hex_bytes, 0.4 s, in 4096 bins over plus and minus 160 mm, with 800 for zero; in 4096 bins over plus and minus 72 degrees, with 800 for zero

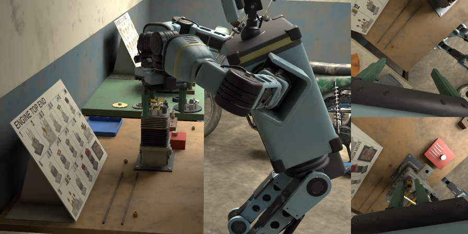R -86 512 1743, 0 100 0, 65 0 76, 25. L -21 444 1364, 0 100 0, 88 0 47, 110. Base. Camera 760, 1 32 95, 100 -3 0

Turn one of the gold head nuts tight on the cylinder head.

7FA7FD802800800276C58800800800800800800004800800800
